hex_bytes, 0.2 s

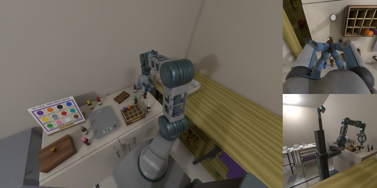R 32 540 581, 0 100 1, -95 0 30, 12, tips 0 -15 156, 16 0 157, 0 16 157, -15 0 157. Base. Camera 711, 0 71 70, 100 0 0

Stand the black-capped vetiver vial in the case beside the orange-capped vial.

9F19297CA800800800FFF800800800800800800800800800800800800800800800
